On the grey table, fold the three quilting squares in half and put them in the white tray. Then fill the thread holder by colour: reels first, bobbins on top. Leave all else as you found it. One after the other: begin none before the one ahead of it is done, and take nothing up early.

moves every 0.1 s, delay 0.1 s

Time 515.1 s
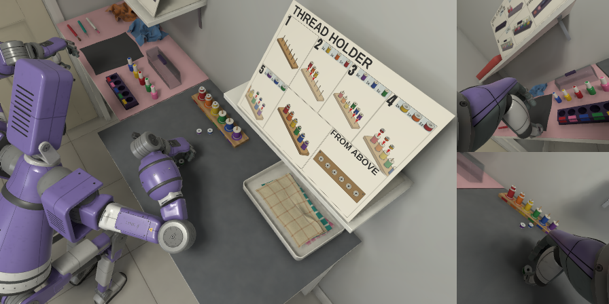C556 R457763422503600502577496563027t515526625i521568625m504568625r487568622e465740339 L351721504516594530457534417040t515481624i521426626m504426625r487426622e269723481

R500507500
R501507500
R501506500
R500506500
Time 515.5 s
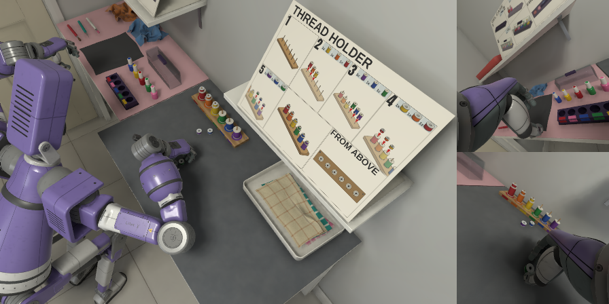C556 R457766422503600502577496563027t515526625i521568625m504568625r487568622e465740338 L351721504516594530457534417040t515481624i521426626m504426625r487426622e269723481

R500504500
R500503500
hold
hold
Rt500504500i500497500m500497500r500497500
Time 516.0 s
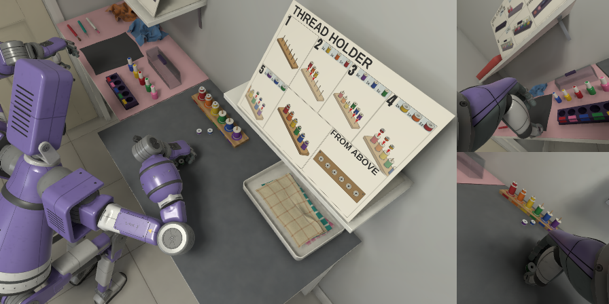C556 R457768422503600502577496563027t515526625i521568625m504568625r487568622e464741337 L351721504516594530457534417040t515481624i521426626m504426625r487426622e269723481

Rt500506500i500495500m500495500r500495500
Rt500506500i500495500m500495500r500495500
Rt500508499i500495500m500495500r500495500
Rt500508499i500495500m500495500r500495500
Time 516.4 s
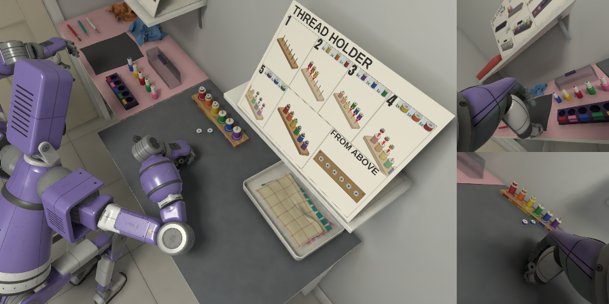C556 R457767422503600502577496563019t515529625i521563625m504562625r487563622e464741337 L351721504516594530457534417040t515481624i521426626m504426625r487426622e269723481

Rt500507499i500495500m500495500r500495500
Rt500503499i500499499m500499499r500494500
Rt500507498i500497499m500499499
Rt501512496i499495498m500498498
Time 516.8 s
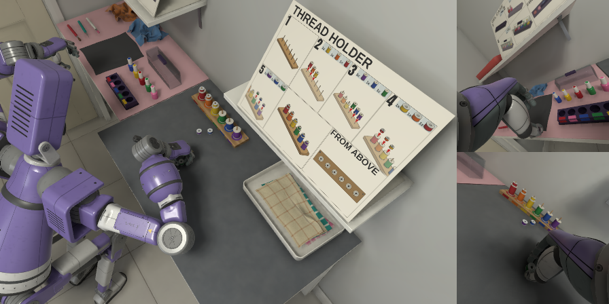C556 R457767422503600502577496563015t515531625i521560625m504560626r487557622e464741337 L351721504516594530457534417040t515481624i521426626m504426625r487426622e269723481

Rt501514496i499494498m500496499
Rm500496498
Ri500493498m500495498
hold
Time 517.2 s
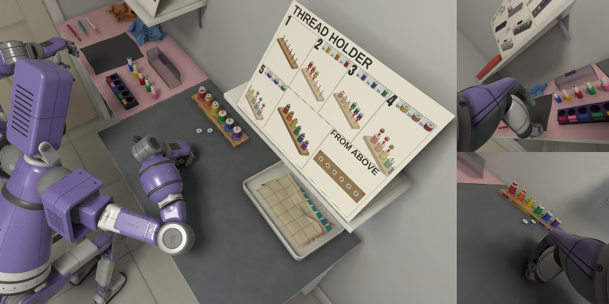C556 R457768422503600502577496563012t515533624i521560625m504561625r487555622e464741337 L351721504516594530457534417040t515481624i521426626m504426625r487426622e269723481

hold
R500499500
R500498500
R501495500t501510497i499495498
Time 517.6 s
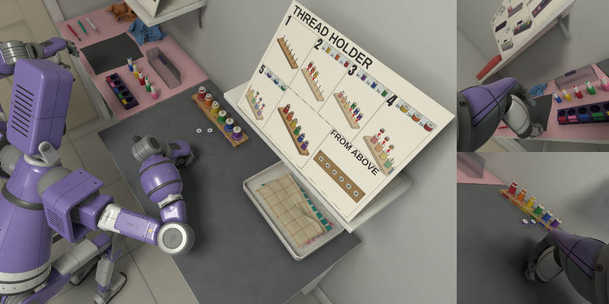C556 R457767422503600502577496563012t515533624i521560625m504561625r487555622e464741337 L351721504516594530457534417040t515481624i521426626m504426625r487426622e269723481

R501493500t500508498m500497499
R501490502
R502488504i500495499
R505485507
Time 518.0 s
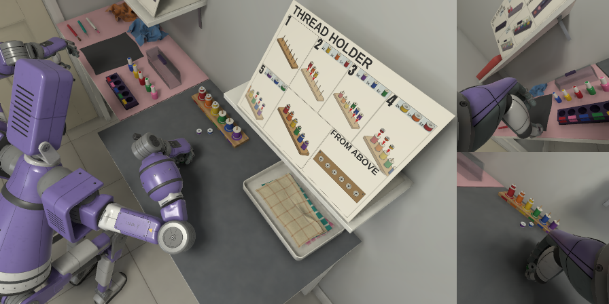C556 R458765422503600502577496563013t515532625i521560625m504561625r487555622e465740338 L351721504516594530457534417040t515481624i521426626m504426625r487426622e269723481

R508483510
R509482512e505497517
R510483513
R513484516500501500500
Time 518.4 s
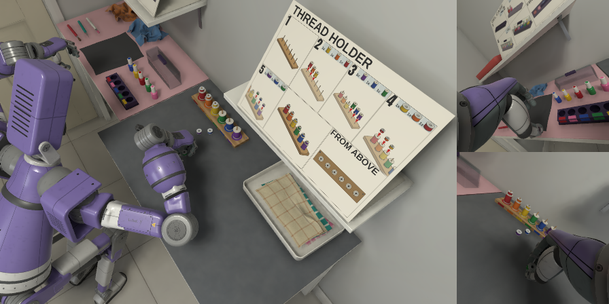C556 R461757426503600502577496563013t515532625i521560626m504561625r487555622e467740344 L351721504516594530457534417040t515481624i521426626m504426625r487426622e269723481

R516485521
R519485525
R522485529500501499500
R524486532500502499500
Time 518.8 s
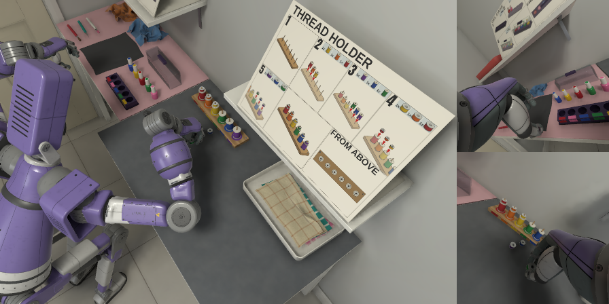C556 R468750436502600502578497562013t515532625i521560626m504561625r487555622e469740355 L351721504516594531457534417040t515481624i521426626m504426625r487426622e269723481

R525488533t501510497i500494498m501496498
R525491533501501500500t501512497
R524494531501502500500m500495498
R522498529i499494498
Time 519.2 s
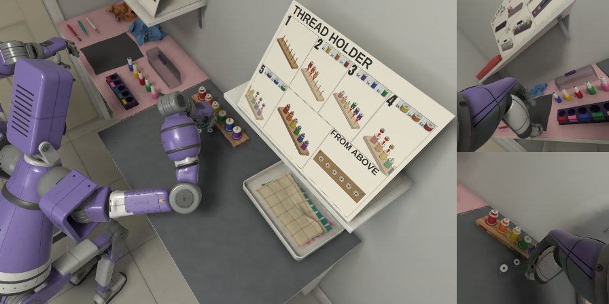C556 R478745449502600502579497561012t515533625i521559625m504561625r487555622e469738369 L351721504516594531457534417040t515481624i521426626m504426625r487426622e269723481

R521499529
R519500528501501499500
R518501526
R516500523
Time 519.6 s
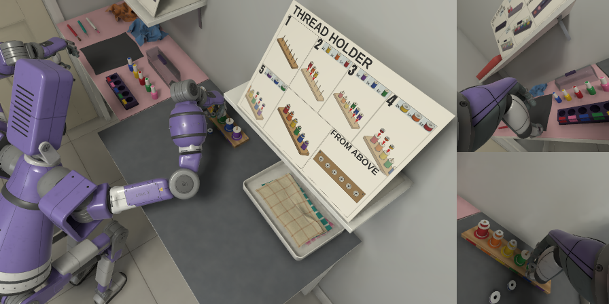C556 R487745462502600502580497559012t515533625i521560625m504561625r487555622e467737380 L351721504516594531457534417040t515481624i521426626m504426625r487426622e269723481

R514500520
R511501515
R509502511500501499500t501510497i500495498m501496499
R507503508t501508498
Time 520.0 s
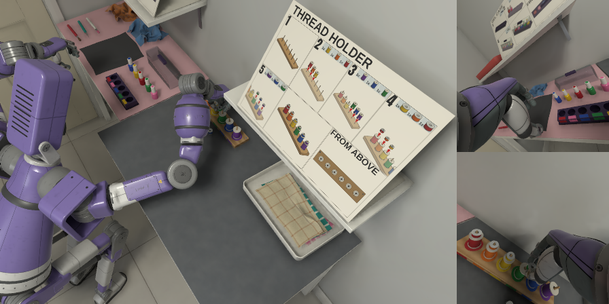C556 R493745469502600502581497559012t515533625i521560625m504561625r487555622e465735388 L351721504516594530457534417040t515481624i521426626m504426625r487426622e269723481

R504503506
R503502503
hold
hold
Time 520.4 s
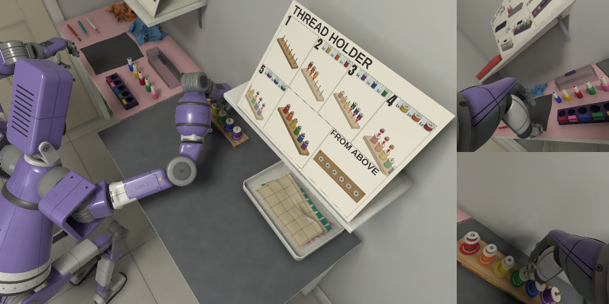C556 R494746471503600502581497559013t515532625i521560625m504561626r487555622e464735390 L351721504516594530457534417040t515481624i521426626m504426625r487426622e269723481

hold
R500501499
hold
R500502500
R499502500
R500502500
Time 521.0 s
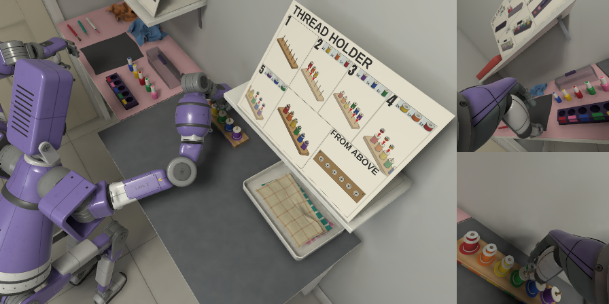C556 R494747471503600502581496559013t515532625i521560625m504561626r487555622e464735390 L351721504516594530457534417040t515481624i521426626m504426625r487426622e269724481

R500502499
R500503500
R500504500
R500504500
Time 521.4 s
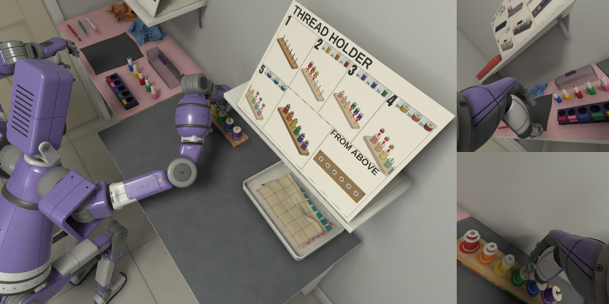C556 R494748471503600502581496559013t515532625i521560625m504561626r487555622e465736390 L351721504516594530457534417040t515481624i521426626m504426625r487426622e269724481

R500504500
R500504500
R500504500
R500503500
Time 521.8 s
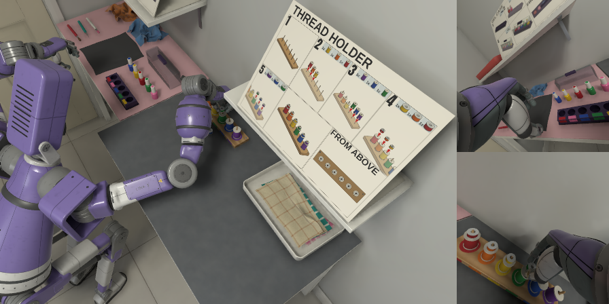C556 R494749471503600502581496559013t515532625i521560625m504561626r487555622e465737389 L351721504516594530457534417040t515481624i521426626m504426625r487426622e269724481

R500502500
hold
hold
Ri499496499
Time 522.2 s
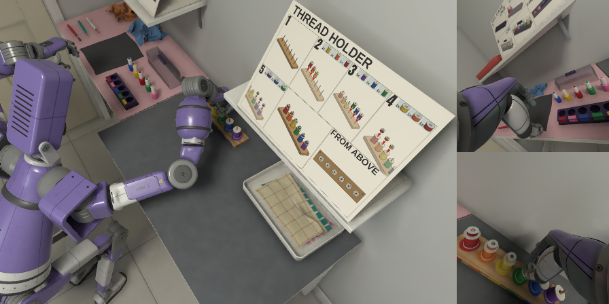C556 R494750471503600502581496559013t515532625i521560625m504561626r487555622e465737389 L351721504516594530457534417040t515481624i521426626m504426625r487426622e269724481

hold
hold
R500502500
R500504500
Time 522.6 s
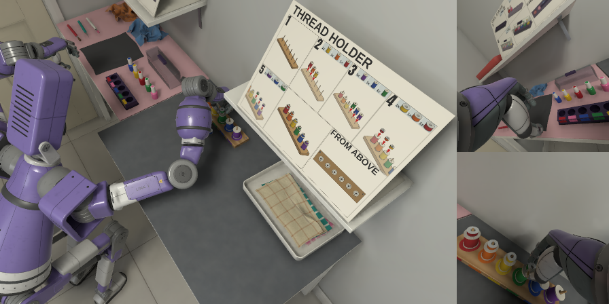C556 R494750471503600502581496559013t515532625i520560625m504561626r487555622e465737389 L351721504516594530457534417040t515481624i521426626m504426625r487426622e269724481

R500505500
R500505500
hold
R500502500
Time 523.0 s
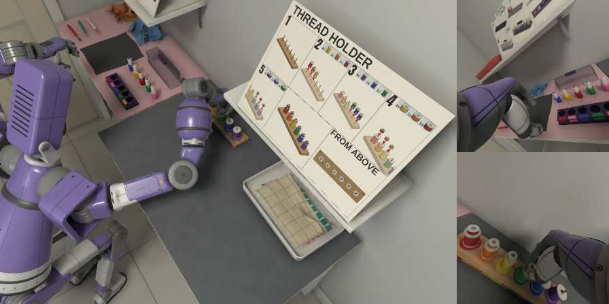C556 R494752471503600502581496559013t515532625i520560625m504561626r487555622e465738388 L351721504516594530457534417040t515481624i521426626m504426625r487426622e269724481

hold
R500501500
hold
hold
hold
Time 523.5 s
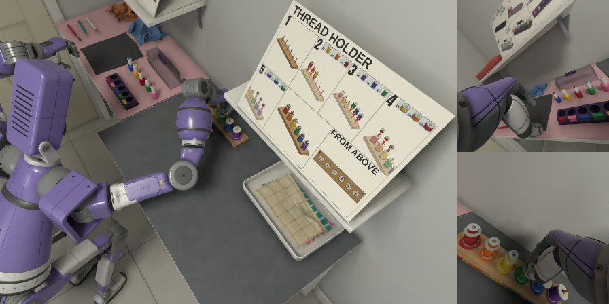C556 R494753471503600502581496559013t515532625i520560625m504561626r487555622e465739388 L351721504516594530457534417040t515481624i521426626m504426625r487426622e269724481

Rt501504499i500498499m500498499
Rt499500500i500499500m500499500
Rt500499500i500501500m500501500r500501500
Rt500499500i500502500m500502500r500502500
Rt500498500i500503500m500503500r500503500
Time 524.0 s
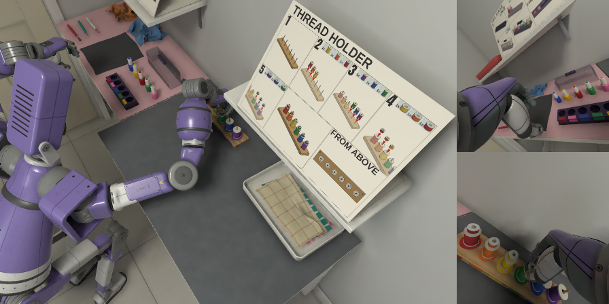C556 R494753471503600502581496559015t515531625i521561626m504561626r487555622e465739388 L351721504516594530457534417040t515481624i521426626m504426625r487426622e269724481

Rt500497500i500503500m500503500r500504500
Rt500494500i500505500m500505500r500509500
Rt500496500r500509500
Rt500498499r500508500
